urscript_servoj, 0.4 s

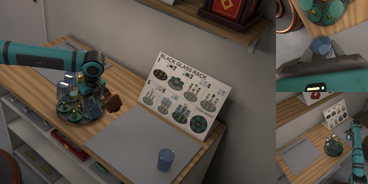R joints 63 6 88 4 89 51, 373 -567 193, 5 8 -100, 91 -41 1, 61. Base. Camera -449 -1083 1064, 73 27 -63, 43 -90 11
servoj([1.0954, 0.1019, 1.5301, 0.0782, 1.5580, 0.8973])
rq_move(113)
set_base([0.000, 0.000, 0.0000])

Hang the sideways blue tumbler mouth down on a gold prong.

servoj([1.1400, 0.0723, 1.5035, 0.5495, 1.8772, 1.0938])
rq_move(136)
set_base([0.000, 0.000, 0.0001])
